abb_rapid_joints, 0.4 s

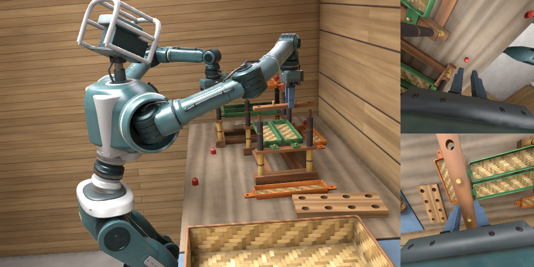R joints 112 26 -97 60 -74 102 58, 568 -197 1096, 0 0 -100, 39 92 0, 29. L joints 118 40 -108 99 111 -88 -35, 461 177 1029, 0 0 -100, -100 0 0, 18. Torso joints 354. Base. Camera -298 -1358 1478, 38 87 -31, 90 -43 -8
T_ROB_R: MoveAbsJ [112.1,26.2,-96.8,60.4,-74.3,102.2,57.7], vmax, fine, tool0;
T_ROB_R: g_MoveTo 28.8;
T_ROB_L: MoveAbsJ [118.4,39.6,-108.2,98.6,111.3,-87.7,-34.8], vmax, fine, tool0;
T_ROB_L: g_MoveTo 17.9;
Set_torso [353.6];
Set_base [0.0,0.0,0.0];

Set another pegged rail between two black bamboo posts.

T_ROB_R: MoveAbsJ [111.2,26.8,-97.0,61.6,-74.7,101.1,58.2], vmax, fine, tool0;
T_ROB_R: g_MoveTo 0.7;
Set_base [0.2,0.2,0.0];
